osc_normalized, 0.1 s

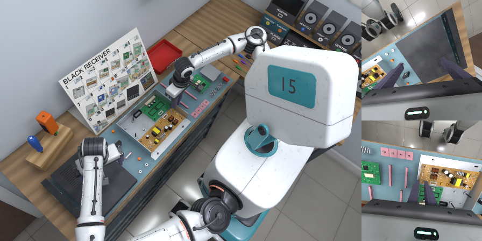R 447 -108 98, 0 0 -100, -4 100 0, 16. L 428 328 144, 8 -2 -100, 30 95 0, 128. Base. Camera 108 455 1109, 23 -44 -87, -75 -65 14

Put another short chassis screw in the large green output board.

[-0.080, -0.138, 0.028, 0.002, -0.006, -0.001, 0.69, 0.000, 0.000, 0.000, 0.000, 0.000, 0.000, -1.00, 0.000, 0.000, 0.000]
